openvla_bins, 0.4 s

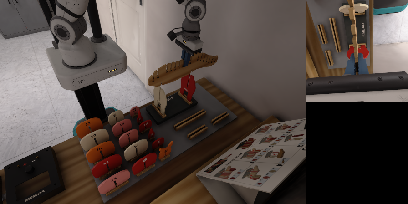R 140 -173 754, -3 66 75, -54 -64 55, 6. Base. Camera 1495, 3 -67 -74

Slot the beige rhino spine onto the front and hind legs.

128 138 138 128 128 128 1 128 128 128
